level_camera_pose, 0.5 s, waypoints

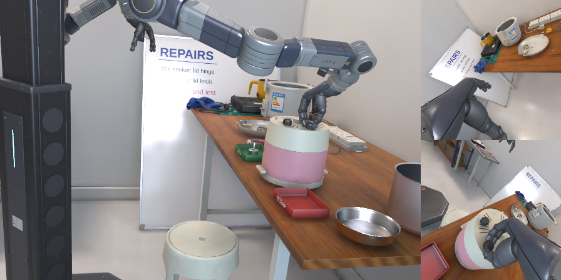R 322 252 1135, 0 100 0, -55 0 84, 17, tips 17 32 123, 23 64 125, 6 65 124, -10 43 56, -22 42 51. L -265 112 1633, 0 100 0, -55 0 -83, 96, tips 15 12 123, 23 -106 124, 6 -106 125, -10 -40 66, -21 -39 60. Base. Camera 460, 2 28 96, 100 -9 0
R580563534500600500445500584017t500500500i500500500m500500500r500500500l500500500 L434528658500600500445500417096t500500500i500500500m500500500r500500500l500500500 B500500500

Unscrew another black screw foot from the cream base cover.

R581563534500600500437500578002t499527488i498487495m500488495
